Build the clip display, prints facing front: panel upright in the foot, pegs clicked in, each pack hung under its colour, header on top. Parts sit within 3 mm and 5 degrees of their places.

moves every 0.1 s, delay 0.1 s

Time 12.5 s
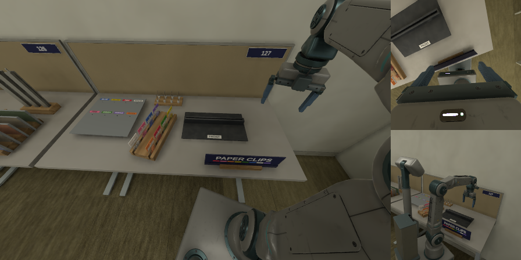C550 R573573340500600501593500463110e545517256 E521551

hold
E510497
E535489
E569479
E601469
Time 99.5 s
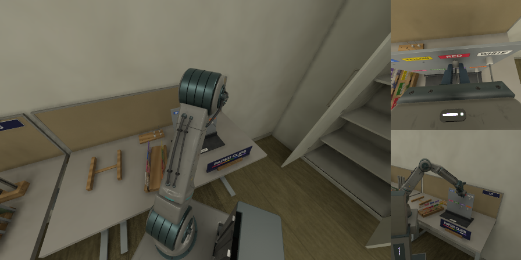C542 R513622432473577558591501541014e501535327 E431543

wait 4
R496500507
hold
hold
R495500508
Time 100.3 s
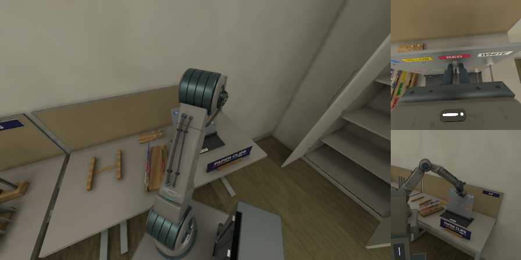C542 R513622432473577558591501541014e501535327 E431543

R495500509
hold
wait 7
R494501510
hold
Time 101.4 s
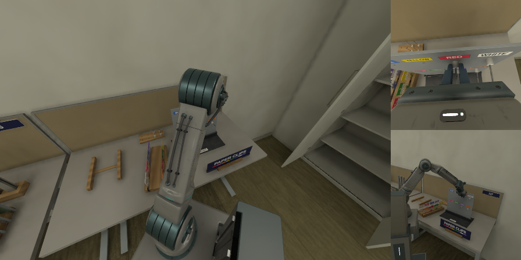C542 R513622433473578557591501541014e501536327 E431543

hold
R495500509501499501500
hold
hold
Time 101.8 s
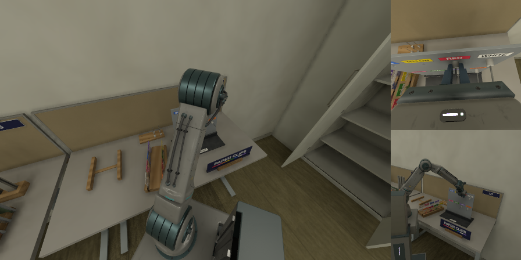C542 R513622433473578557591501541014e501536328 E431543

hold
R497500506
R498500503
R499500502
R500500501501500500514
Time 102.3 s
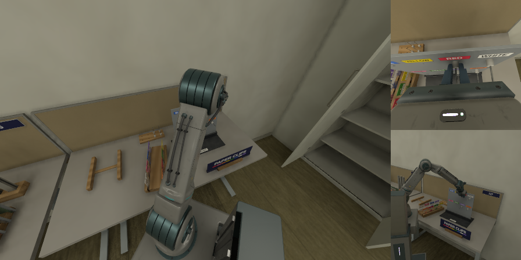C542 R513622433473577557591501541014e501536327 E431543

R500500500
hold
R501500499
hold
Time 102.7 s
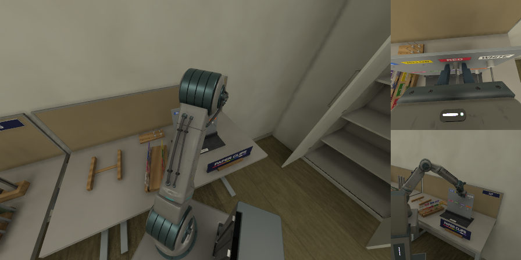C542 R514623432473577558591501541028e501536326 E431543

hold
R500500500
hold
hold
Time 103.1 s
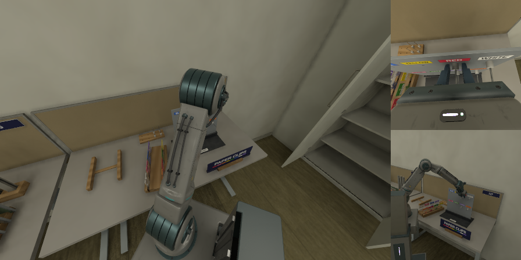C542 R514623432473577558591501541028e502536326 E431543

R504495490
R508489480
R511486475500499499500
R509487475500497497500
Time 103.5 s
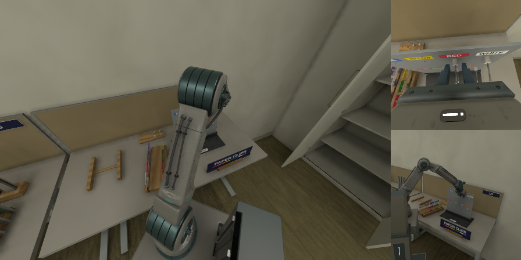C542 R516620427473577558591501541028e501534323 E431543

R502491476498493492500
R493492475496489488500
R481493473496487486500
R473496471495487486500
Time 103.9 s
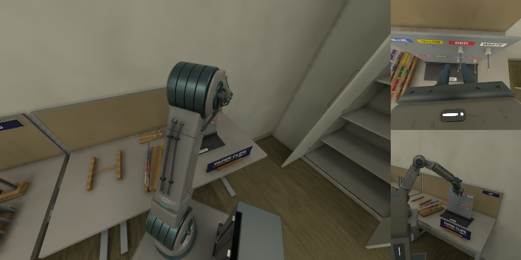C542 R515616416477582552585491552028e498529315 E431543

R464499471495487486500
R459501472494487486500
R455505474494487487500
R454508477494487487500
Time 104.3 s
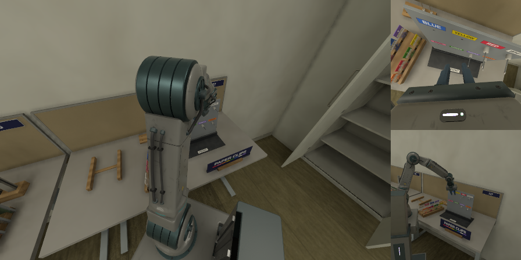C542 R499615405485590542570480568028e488524305 E431543

R454512482494487486500
R454515486495486486500
R456519490495486487500
R458521494495486487500
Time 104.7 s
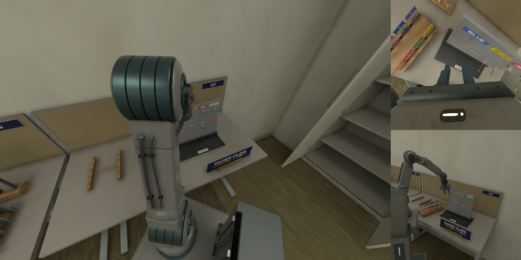C542 R482620398494594534553474580028e481522301 E431543

R460523499495487486500
R461525503496487486500
R462526507497486486500
R463527509497486486500
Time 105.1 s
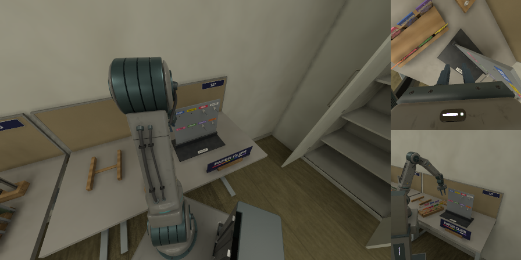C542 R462631398509596527528472592028e474525309 E431543

R464528512497486486500
R465529515497487486500
R466529517498487486500
R466530519498486486500e468528532
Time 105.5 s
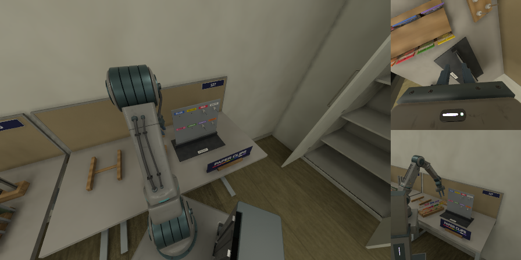C542 R447643404523594525503474596028e463532323 E431543

R465530521499486486500e467532531
R465530523499487486500
R465529524499487486500
R465529525500486486500
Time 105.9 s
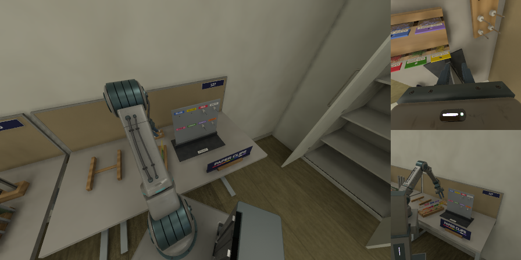C542 R433656413537588528479478595028e448546337 E431543

R466529526500486486500
R466528527500487485500
R467527527500487485500
R469525526500487485500
